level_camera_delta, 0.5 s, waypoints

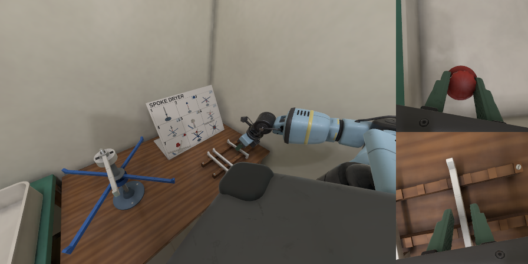R 221 492 503, -23 93 29, 78 0 63, 26. L -598 361 -127, -17 91 38, 92 1 39, 34. Base. Head -50 38. Camera 1296, 0 61 79, 100 0 0

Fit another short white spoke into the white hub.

R499513501501500500500 L500500500500500500488 B500500500
